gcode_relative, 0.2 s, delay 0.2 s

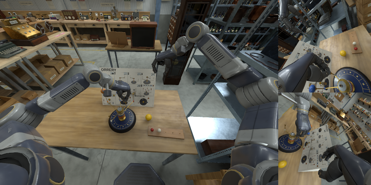R 582 -99 1173, 0 0 -100, 45 89 0, 38, tips 15 20 124, 24 73 125, 6 73 125, -10 40 66, -21 39 60. L 473 105 1049, 0 0 -100, -49 87 0, 0, tips 15 -41 125, 24 -51 126, 6 -52 125, -10 -40 66, -22 -39 60. Base. Camera 115 4 1483, 69 3 -73, 4 -100 0

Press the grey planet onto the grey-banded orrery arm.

T1 G91 G1 X-0.5 Y-0.1 Z0.2 A0.0 B0.0 C0.0 S37.7
T2 G91 G1 X-0.8 Y0.6 Z-5.6 A0.2 B-0.4 C0.1 S0.0
T2 M100 (thumb) 0.9 0.3 -0.4
T2 M100 (index) -0.3 2.4 -0.2
T2 M100 (middle) -0.1 0.0 0.3
T2 M100 (ring) 0.0 0.0 -1.6
T2 M100 (little) 0.1 -1.0 -1.3
